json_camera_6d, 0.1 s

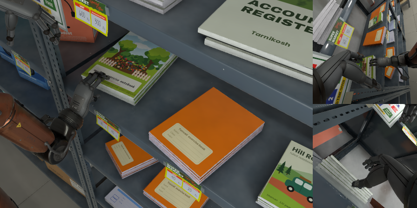R -161 -50 932, 48 -32 82, 21 -86 -46, 54, tips 13 5 106, 18 73 106, 3 70 107, -11 72 103. L -272 -140 742, 0 68 73, -100 7 -7, 81, tips 13 10 103, 18 -89 104, 3 -89 105, -11 -90 102. Camera 708, 0 -68 -73
{"right": {"position": [-0.161, -0.050, 0.932], "rotation": [-0.853, -0.391, 0.346, 0.209, -0.863, -0.460], "gripper": 0.054, "thumb": [0.013, 0.005, 0.106], "index": [0.018, 0.073, 0.106], "middle": [0.003, 0.070, 0.107], "ring": [-0.011, 0.072, 0.103]}, "left": {"position": [-0.272, -0.140, 0.742], "rotation": [0.098, 0.729, -0.677, -0.995, 0.071, -0.068], "gripper": 0.081, "thumb": [0.013, 0.010, 0.103], "index": [0.018, -0.089, 0.104], "middle": [0.003, -0.089, 0.105], "ring": [-0.011, -0.090, 0.102]}}

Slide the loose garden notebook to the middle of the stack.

{"right": {"position": [-0.177, -0.042, 0.902], "rotation": [-0.857, -0.384, 0.344, 0.269, -0.902, -0.337], "gripper": 0.081, "thumb": [0.013, -0.012, 0.103], "index": [0.018, 0.089, 0.105], "middle": [0.003, 0.090, 0.105], "ring": [-0.010, 0.087, 0.102]}, "left": {"position": [-0.273, -0.140, 0.741], "rotation": [0.098, 0.730, -0.676, -0.995, 0.071, -0.067], "gripper": 0.081, "thumb": [0.013, 0.010, 0.103], "index": [0.018, -0.089, 0.104], "middle": [0.003, -0.089, 0.105], "ring": [-0.011, -0.090, 0.102]}}
